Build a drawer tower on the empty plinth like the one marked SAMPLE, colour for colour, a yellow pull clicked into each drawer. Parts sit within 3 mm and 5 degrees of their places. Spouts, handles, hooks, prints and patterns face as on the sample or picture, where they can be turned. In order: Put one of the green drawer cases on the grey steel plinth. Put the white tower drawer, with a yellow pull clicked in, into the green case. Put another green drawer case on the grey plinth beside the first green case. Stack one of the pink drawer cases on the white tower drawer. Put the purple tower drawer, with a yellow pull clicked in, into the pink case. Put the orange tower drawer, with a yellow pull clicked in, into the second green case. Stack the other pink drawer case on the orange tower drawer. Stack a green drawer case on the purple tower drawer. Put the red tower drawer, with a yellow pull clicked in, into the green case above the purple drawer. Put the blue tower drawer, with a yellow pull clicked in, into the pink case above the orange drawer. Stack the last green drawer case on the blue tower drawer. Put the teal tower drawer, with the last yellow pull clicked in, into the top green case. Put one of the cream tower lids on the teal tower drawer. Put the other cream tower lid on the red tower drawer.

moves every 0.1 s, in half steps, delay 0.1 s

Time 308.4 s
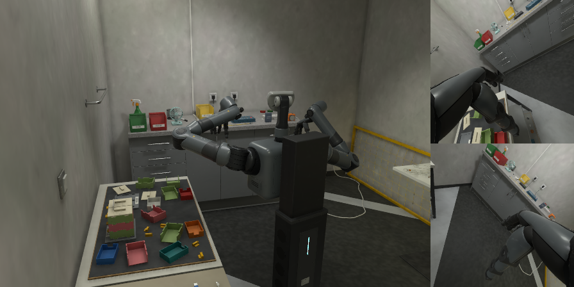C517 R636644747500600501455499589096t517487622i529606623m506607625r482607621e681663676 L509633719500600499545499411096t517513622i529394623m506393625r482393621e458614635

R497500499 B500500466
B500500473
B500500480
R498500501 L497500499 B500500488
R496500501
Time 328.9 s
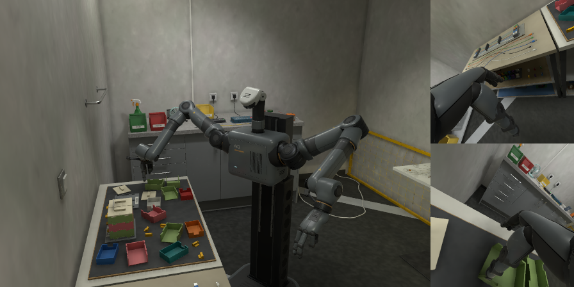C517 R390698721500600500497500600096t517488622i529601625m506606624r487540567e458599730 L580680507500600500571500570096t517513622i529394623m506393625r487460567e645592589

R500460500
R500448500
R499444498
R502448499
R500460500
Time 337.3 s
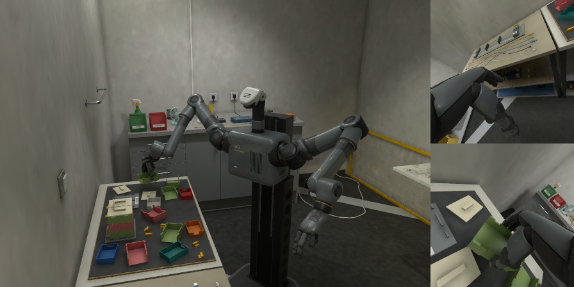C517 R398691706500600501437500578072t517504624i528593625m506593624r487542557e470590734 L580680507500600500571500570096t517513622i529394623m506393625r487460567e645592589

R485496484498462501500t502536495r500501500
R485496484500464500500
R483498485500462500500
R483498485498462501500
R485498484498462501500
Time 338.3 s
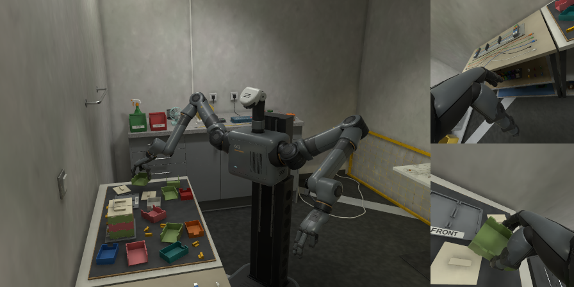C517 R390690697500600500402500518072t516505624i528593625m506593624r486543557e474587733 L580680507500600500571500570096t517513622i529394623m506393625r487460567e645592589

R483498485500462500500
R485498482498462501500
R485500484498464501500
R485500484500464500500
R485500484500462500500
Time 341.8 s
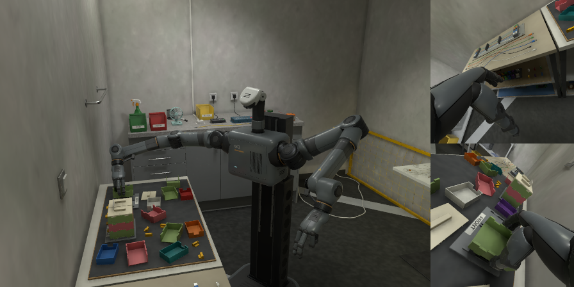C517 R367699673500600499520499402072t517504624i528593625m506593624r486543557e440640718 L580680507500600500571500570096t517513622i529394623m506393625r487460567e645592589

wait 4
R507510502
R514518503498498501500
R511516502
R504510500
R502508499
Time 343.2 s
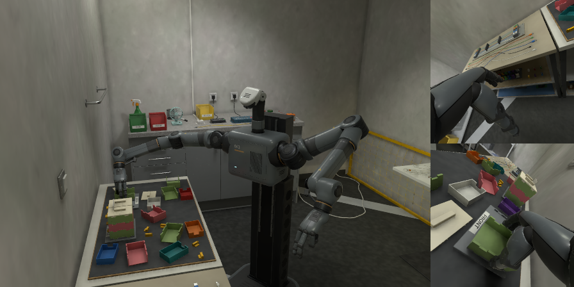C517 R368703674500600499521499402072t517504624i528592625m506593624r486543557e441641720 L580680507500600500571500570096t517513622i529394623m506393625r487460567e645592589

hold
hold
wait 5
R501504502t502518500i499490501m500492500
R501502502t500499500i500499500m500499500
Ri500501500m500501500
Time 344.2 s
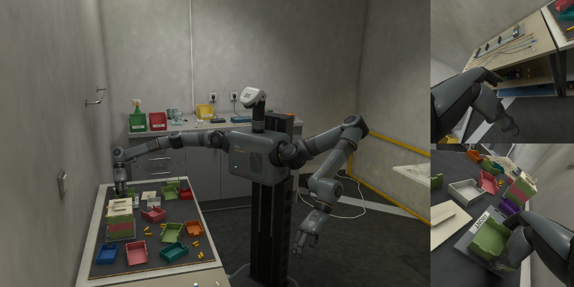C517 R368703674500600499521499402073t517504624i528593625m506593625r486543557e441641719 L580680507500600500571500570096t517513622i529394623m506393625r487460567e645592589

Rt500499500i500502500m500502500
Rt500499500i500502500m500502500
R500500500t500498500i500502500m500503500
Rt500490500i500505501m500508500r500499504
Rt500488499i501507500m500511500r500499505
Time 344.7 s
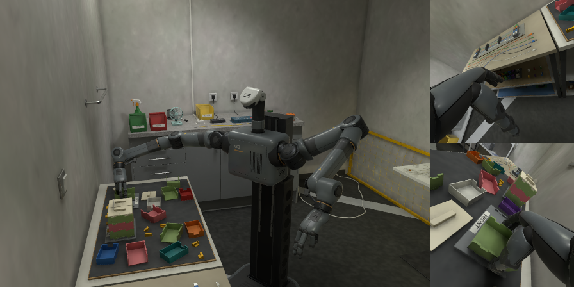C517 R369704674500600499521499402080t517500624i528596625m506597624r486543557e441642720 L580680507500600500571500570096t517513622i529394623m506393625r487460567e645592589

Ri501506499m500507500r500499505
Ri500504499r500499505
Rr500499504
Rr500499504
hold
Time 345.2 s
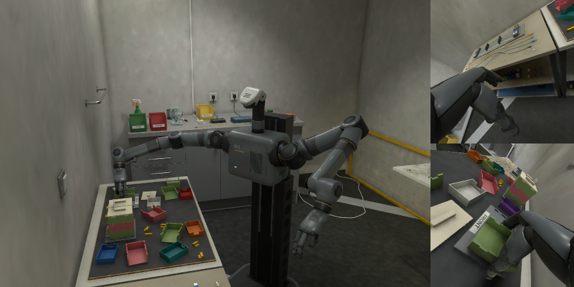C517 R369703674500600499521499402096t517489622i529604624m506605625r487541565e441642720 L580680507500600500571500570096t517513622i529394623m506393625r487460567e645592589

hold
R500486500
R502472499
R507460497500496500500
R513458495500488500500t500502501i500498501m500497500
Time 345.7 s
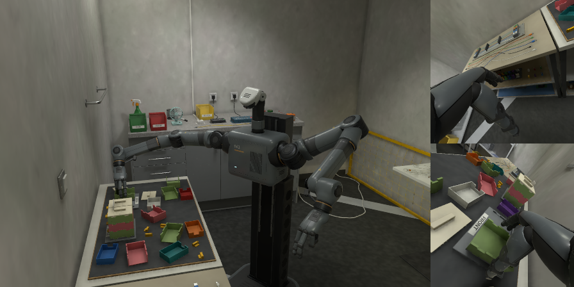C517 R369700674500600499521499402096t517489622i529604624m506605625r487541566e442640720 L580680507500600500571500570096t517513622i529394623m506393625r487460567e645592589

R522462491500478500500t500503501m500498500
R529472487500470500500t500515503i500493502m500492501r500500498
R535480484500466500500t500504501i500498500m500498500r500499500
R537486486500466500500t500514502i500493501m500493500r500500499
R539490485500464500500t500494498i500502499m500502499r500500501
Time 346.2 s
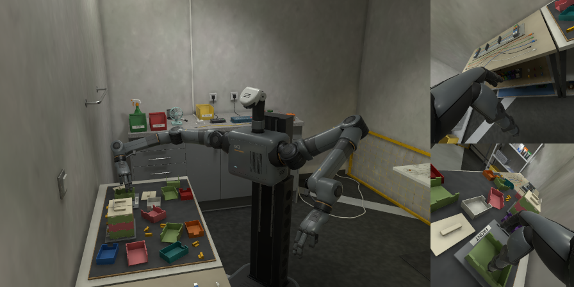C517 R376692671500600499544499410085t517498625i528599625m506600625r487540566e442635721 L580680507500600500571500570096t517513622i529394623m506393625r487460567e645592589

R539492485500464500500t500494499m500502500r500500501
R538496483501464497500
R537498484501464497500
R537498484500464500500
R537498486500464500500
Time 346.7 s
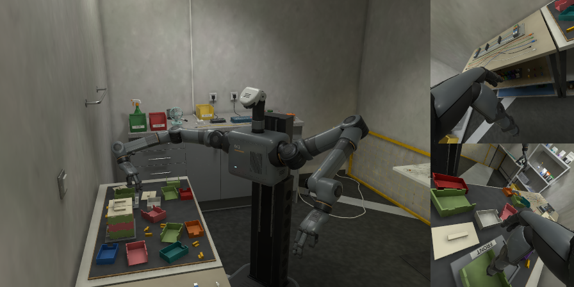C517 R386690666500600499571499430092t516493624i529601625m506601625r487540567e441634720 L580680507500600500571500570096t517513622i529394623m506393625r487460567e645592589

R539498485500462500500
R538500483500464500500
R538502483500464500500
R539504485499464498500
R539506485500464500500
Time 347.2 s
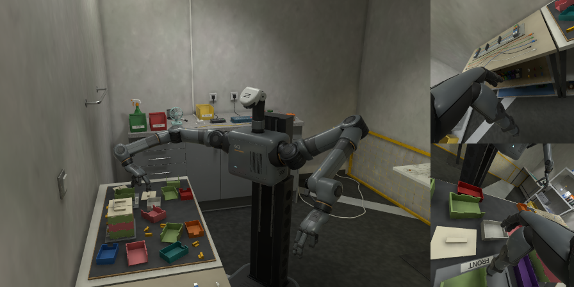C517 R396690662500600499591500458092t517493624i529601625m506601625r487540567e441633719 L580680507500600500571500570096t517513622i529394623m506393625r487460567e645592589

R537510486500464500500
R537512484500464500500
R537514484502464499500
R537514484500464500500
R537516486500466500500
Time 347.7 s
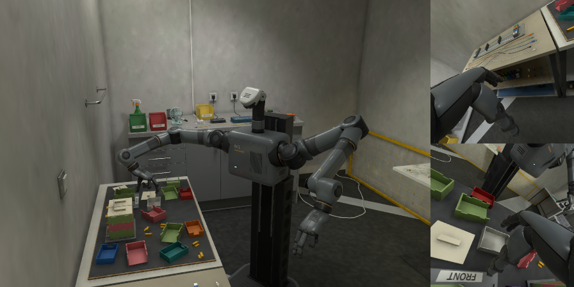C517 R406693658500600500600500491092t517493624i529601625m506601625r487540567e440634717 L580680507500600500571500570096t517513622i529394623m506393625r487460567e645592589

R532516488500472500500
R524514491500478500500
R519512493499482498500
R513510495500488500500
R507506497500494500500
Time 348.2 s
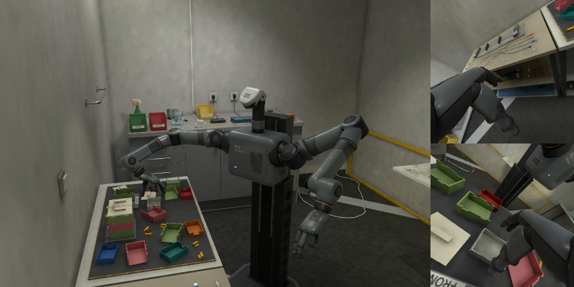C517 R413697655500600500599500514092t517493624i529601625m506601625r487540567e439636716 L580680507500600500571500570096t517513622i529394623m506393625r487460567e645592589

hold
hold
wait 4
R502510499
R501524497
R499534498
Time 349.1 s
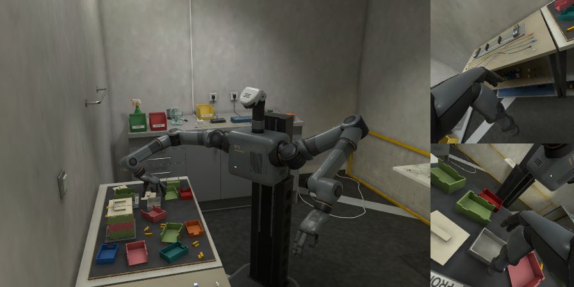C517 R414698655500600500599500515092t517493624i529601625m506601625r487540567e439637715 L580680507500600500571500570096t517513622i529394623m506393625r487460567e645592589

R500536500
R502534499
R500530500500500500500t500503500i500497500m500498500
R500522500t500508500i499491500m500492500
R500516500t500512500i499488500m500489500
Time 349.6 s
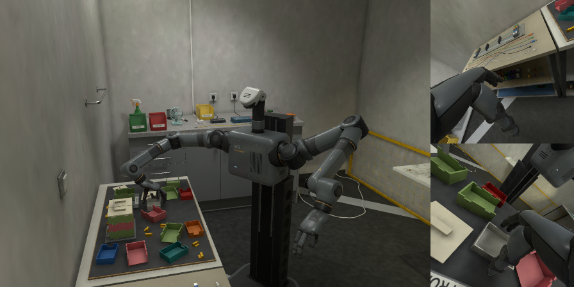C517 R414707655500600500599500515090t517493624i528600625m506601625r487540567e439641714 L580680507500600500571500570096t517513622i529394623m506393625r487460567e645592589

R500508500t500511500i499489500m500488500
Rt500510500i499490500m500488500
Rt500504500i500498500m500498500
Rt501516500i500493500m500495499r500500498
Rt502530497i499487500m500489498r500500497
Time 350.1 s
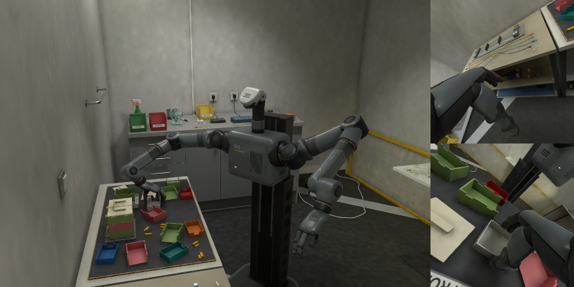C517 R414710655500600500599500515065t517505624i527587625m506587625r487540567e439642714 L580680507500600500571500570096t517513622i529394623m506393625r487460567e645592589

Rt502535495i499483499m500485497
Rt503535494i499481498m500483497r500500497
Ri498480498r500500497
Rr500500497
Rm500483497r500500497
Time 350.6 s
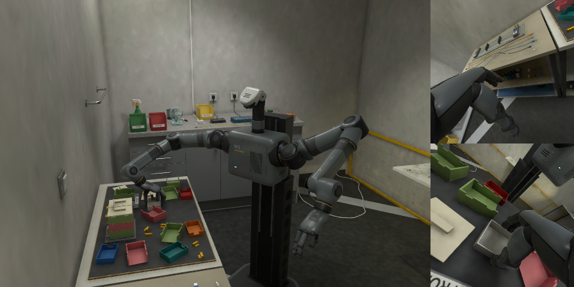C517 R414710655500600500599500515062t516508624i527586625m506587625r487540562e439642714 L580680507500600500571500570096t517513622i529394623m506393625r487460567e645592589

hold
Rr500501497
R500498500
R500488500
R502472499r500501499
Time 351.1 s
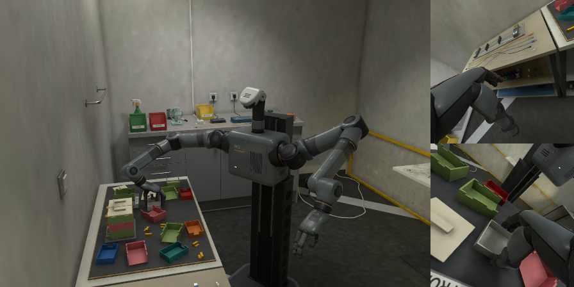C517 R414709655500600500599500515062t516508624i527586625m506587625r487541558e439642714 L580680507500600500571500570096t517513622i529394623m506393625r487460567e645592589

R506454500
R513442499
R534446493
R556458489
R571480485
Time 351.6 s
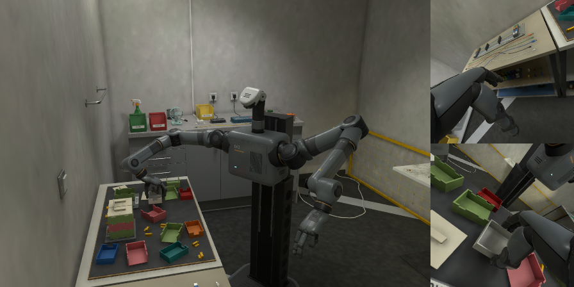C517 R418698654500600500599500515062t516508624i527586625m506587625r487542557e439636717 L580680507500600500571500570096t517513622i529394623m506393625r487460567e645592589

R578502485
R564522488
R542532492
R522534496
R509530496
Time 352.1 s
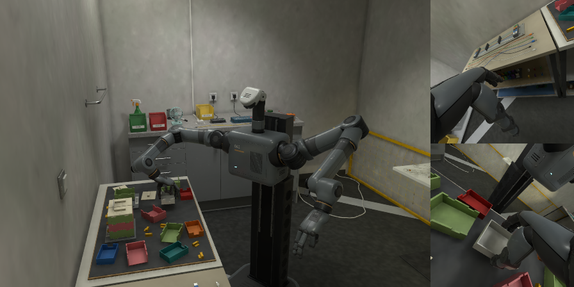C517 R434699651499600500599501515062t516508624i527586625m506587625r487542557e441633720 L580680507500600500571500570096t517513622i529394623m506393625r487460567e645592589

R502518499
hold
hold
hold
Rt505534494r500501499
hold
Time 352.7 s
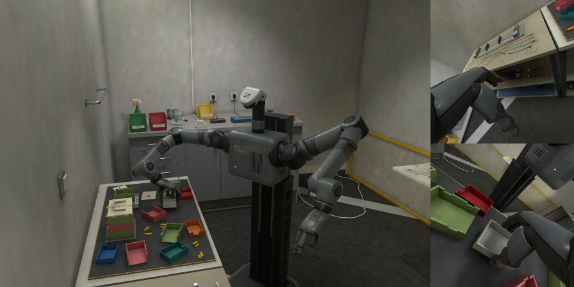C517 R435703650500600500599500515062t516508624i527586625m506587625r487542557e441635720 L580680507500600500571500570096t517513622i529394623m506393625r487460567e645592589

hold
hold
hold
R500506500
R498512501
R498516501502502499500
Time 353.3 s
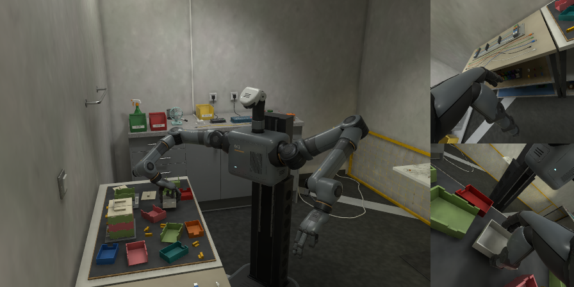C517 R435704650500600500599500515062t517508624i527586625m506587625r486543556e441636720 L580680507500600500571500570096t517513622i529394623m506393625r487460567e645592589

R498514501
R500514500
R500514500
R501512502
R501510502
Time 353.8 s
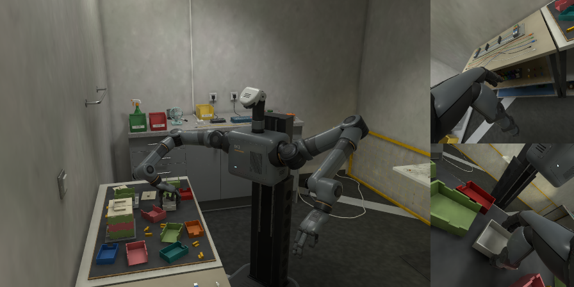C517 R435708650500600501599500514062t517508624i527586625m506587625r486543556e441638719 L580680507500600500571500570096t517513622i529394623m506393625r487460567e645592589

R500508500
R500506500
R500504500t502534494
hold
hold
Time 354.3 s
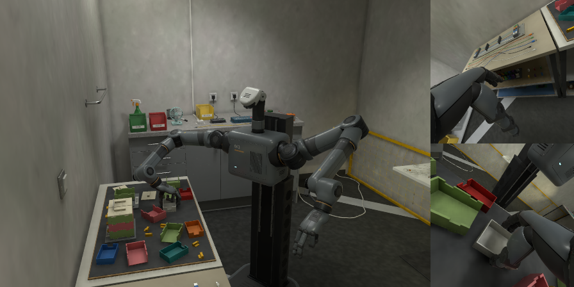C517 R435710650500600501599500514062t517508624i527586625m506587625r486543556e441639719 L580680507500600500571500570096t517513622i529394623m506393625r487460567e645592589

R500498500t501518499i499490500m500492499
R500496500t501500500i500500501m500499500
Rt500499500i500501500m500501500
Rt500499500i500501500m500502500
Rt500499500i500502500m500502500
Rt500498500i500503500m500503500
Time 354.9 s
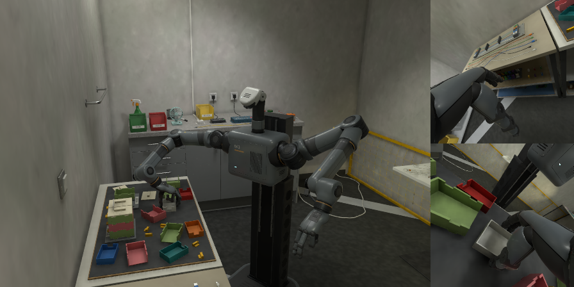C517 R435709650500600501599500514067t517505624i527588625m506589625r486543556e441639719 L580680507500600500571500570096t517513622i529394623m506393625r487460567e645592589

Rt500492500i501508500m500508500r500499504
Rt500489500i501511500m500511500r500499505
Ri501508500m500508500r500499505
Rr500499505
Rr500499505
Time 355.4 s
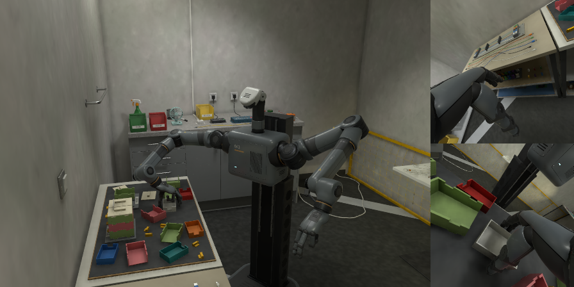C517 R435709650500600501599500514090t517493624i528600625m506599625r487542561e441639719 L580680507500600500571500570096t517513622i529394623m506393625r487460567e645592589

Rr500499504
hold
hold
R500490500r500500501
R500478500
R500462500
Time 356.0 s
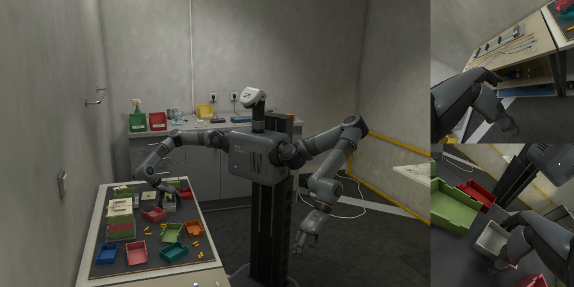C517 R435709650500600501599500514090t517493624i528600625m506600625r487540566e441638719 L580680507500600500571500570096t517513622i529394623m506393625r487460567e645592589

R500452500
R500436500
R500428500
R500434500
R500448500
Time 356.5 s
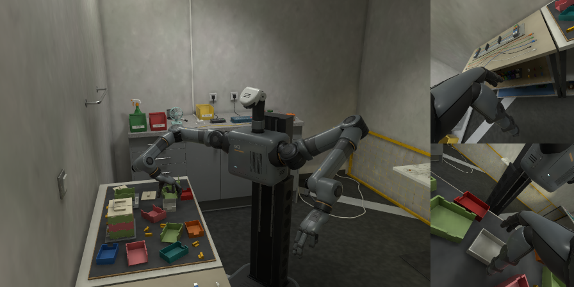C517 R435694650500600500599500514090t517493624i528600625m506600625r487540567e441631721 L580680507500600500571500570096t517513622i529394623m506393625r487460567e645592589

R500464500
R500476500
R500488500
hold
hold
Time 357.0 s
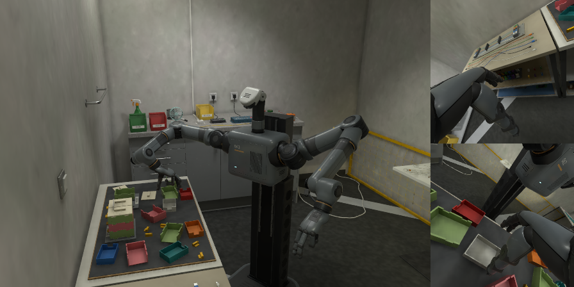C517 R435685650500600501599500514090t517493624i528600625m506600625r487540567e442627721 L580680507500600500571500570096t517513622i529394623m506393625r487460567e645592589

hold
R499500498497500499500
R503500492495502498500
R509500479490502497500
R516500464481502496500
R520498447474504493500
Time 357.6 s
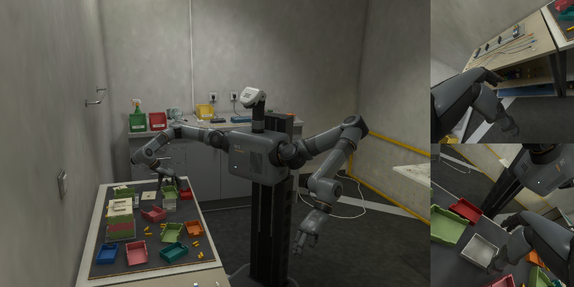C517 R436685648501600497599499513090t517493624i528600625m506600625r487540567e442627721 L580680507500600500571500570096t517513622i529394623m506393625r487460567e645592589

R526494434467508491500
R530488422461512489500
R533478408454514488500e497516499
R536466398449518485500e499520498
R532452393448524482500e499526496
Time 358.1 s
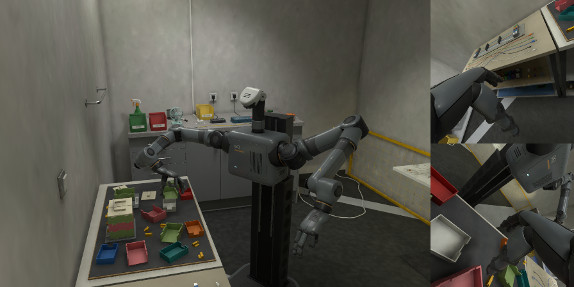C517 R443682628508594466600494507090t517493624i528600625m506600625r487540567e441632721 L580680507500600500571500570096t517513622i529394623m506393625r487460567e645592589

R525440392446530478500e503528501
R514428392446536476500e502528499 Le503504501
R503418396446542476500e501528497
R487414406451546472500e504538500
R471416419456552470500e506540500
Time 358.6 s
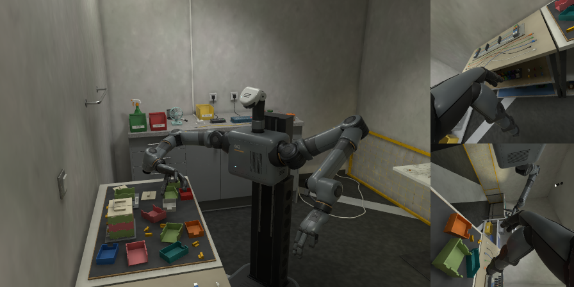C517 R449665598507565424595473486090t517493624i528600625m506600625r487540567e441639719 L580680507500600500571500570096t517513622i529394623m506393625r487460567e645592589

R454424432464556467500e508542499
R440438446471560464500e509542501
R430456463480560460500e511542500
R427482477491558461500e513546501
R427504490501556459500e513542499
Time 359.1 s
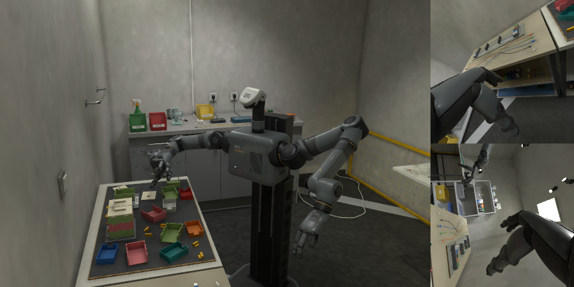C517 R435646581480542411566439456090t517493624i528600625m506600625r487540567e443649719 L580680507500600500571500570096t517513622i529394623m506393625r487460567e645592589

R436528501510552460500
R449548511518548459500e517544500
R462562519525542458500e517542500
R482574526530532461500e517538500
R499580530535524463500e517534500
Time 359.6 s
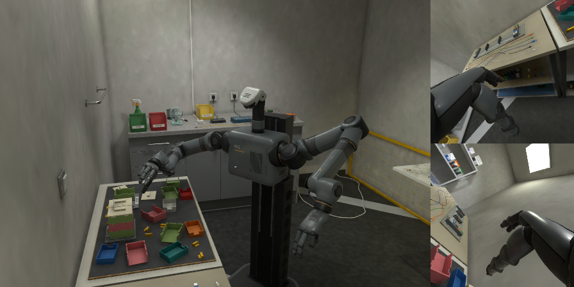C517 R419654582463562431514430430090t517493624i528600625m506600625r487540567e446659719 L580680507500600500571500570096t517513622i529394623m506393625r487460567e645592589

R513578534536520465500e516530498
R525574536537514468500e514528499
R533568536536508471500e513524499
R538560537533502474500e511520500
R537548535528500478500e511516500
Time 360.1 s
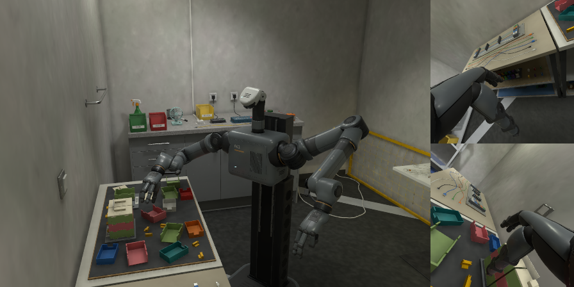C517 R423676592479589461482457412090t517493624i528600625m506600625r487540567e451667718 L580680507500600500571500570096t517513622i529394623m506393625r487460567e645592589

R538542532525498482500e510514498
R532532526522496485500e506510500
R525522520516496487500e504508499
R518514514512498491500e502504499
R510508509e502502499
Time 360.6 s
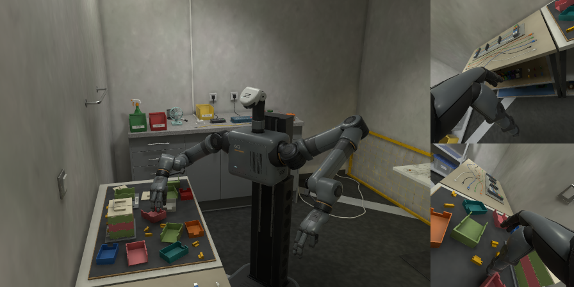C517 R433686601494598480479479404090t517493624i528600625m506600625r487540567e453671719 L580680507500600500571500570096t517513622i529394623m506393625r487460567e645592589

hold
R500500500
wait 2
R500510500t500503500i500498500m500497500
R500522500t500509500i499493500m500491500
R501538502502498499500t500511500i499490500m500488500
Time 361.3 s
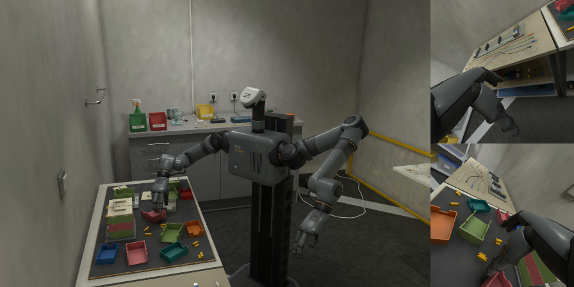C517 R434688602496598483479482404089t517494624i528599625m506599625r487540567e454671719 L580680507500600500571500570096t517513622i529394623m506393625r487460567e645592589

R501544502t500510500i499491500m500488500
R500538500t500510500i499491500m500488500
R500526500t500510500i499491500m500488500
R500512500t500510500i499492500m500488500
R500504500t500509500i499491500m500488500
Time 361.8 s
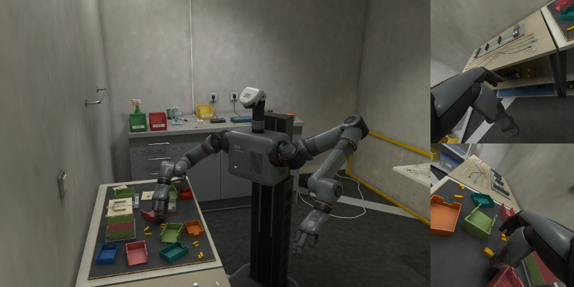C517 R434697602497599483480483404056t517510624i527584625m506581625r487540567e456674720 L580680507500600500571500570096t517513622i529394623m506393625r487460567e645592589

Rt500509500i499489500m500495500
Rt500509499i499489499m500495499
Rt500503499
Rt500504500m500497500
Rt500499500m500501500
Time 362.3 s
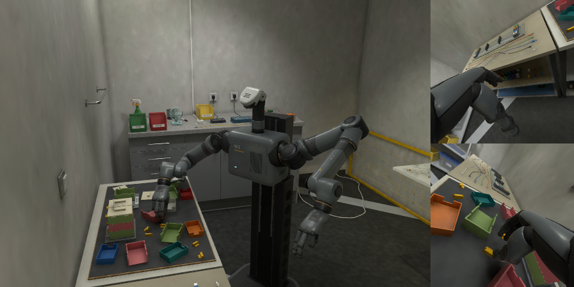C517 R434698602496599483480483404030t517523623i526569625m506569624r487540567e456674720 L580680507500600500571500570096t517513622i529394623m506393625r487460567e645592589

Rt500508499i500496499m500497499r500500499
Rt499502500i500499500m500499500r500499500
Rt500507499i500498500m500497500r500500499
R500502500t500499501i500502501m500501501r500500501
R500512500
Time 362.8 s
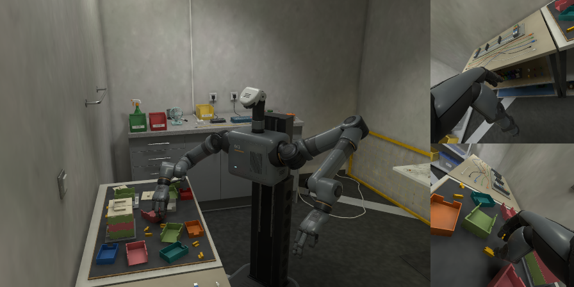C517 R434698602496599483480483404022t517528623i525567624m506567624r487540566e456674720 L580680507500600500571500570096t517513622i529394623m506393625r487460567e645592589

R499526498i500501500
R499536496t500499500
R499540498498502501500
R500538500
R500532500t500504500i500498500m500497500
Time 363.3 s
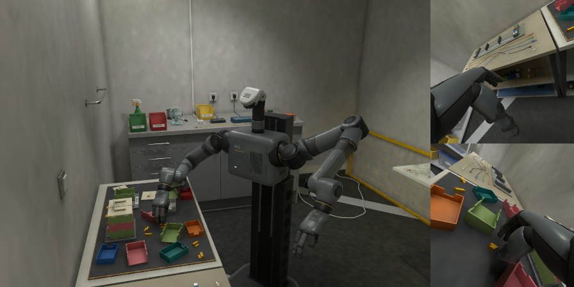C517 R434706601496598483479483404025t517526624i525568624m506568625r487540567e458676720 L580680507500600500571500570096t517513622i529394623m506393625r487460567e645592589

R500526500t500506500i500496500m500495500
R500518500i500496500m500495500
Rt500505500i500496500m500495500
Rt500505500i500495500m500495500
Rt500505500m500495500
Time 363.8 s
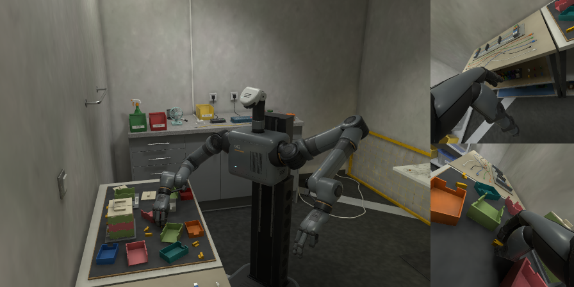C517 R434710601496598483479482404015t517531624i525563625m506562625r487540567e460678720 L580680508500600500571500570096t517513622i529394623m506393625r487460567e645592589

Rt500507500i500495500m500495500
Rt500508499i500495500m500495500
Rt500508499i500495500m500494500
Rt500504499i500499500m500499500
Rt502516494i500494497m500495497r500500498
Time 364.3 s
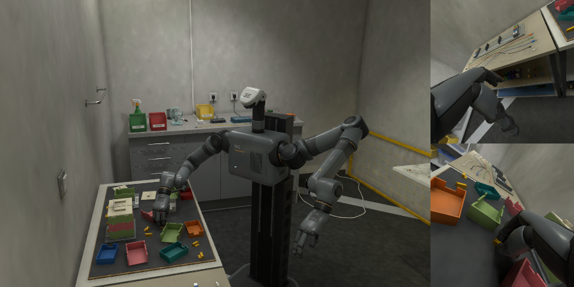C517 R434710601496598483479482404005t517535625i524557625m506555625r487540567e460678720 L580680507500600500571500570096t517513622i529394623m506393625r487460567e645592589

Rt503528488i499488495m500490494r500500497
Rt505535482i499484492m500485491
Rt504534484r500500497
Ri499484493r500500497
Rr500500497
R500490500t505533484r500500497
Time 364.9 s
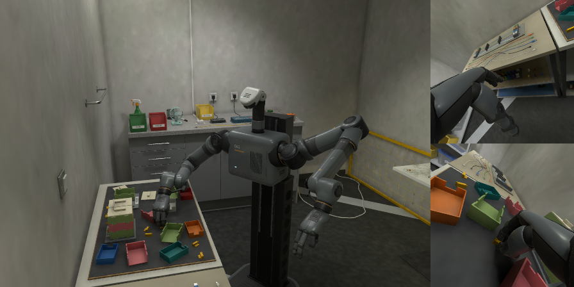C517 R434710601496598483479482404002t516537624i524557624m506555624r487540563e460678720 L580680507500600500571500570096t517513622i529394623m506393625r487460567e645592589

R500474500
R499452503500498500500r500500497
R497440514500494500500
R496440538500488500500
R497452563502482499500r500501498
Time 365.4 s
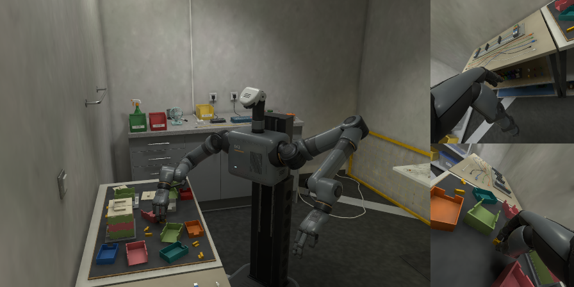C517 R434702602496598483481482404002t516538624i524557624m506555624r487540559e458674721 L580680507500600500571500570096t517513622i529394623m506393625r487460567e645592589

R500466584499476498500e521446571
R505482595499474498500e542460574
R508496598500472500500i499483493r500502499e555474569
R513508594500474500500
R513518579502478499500
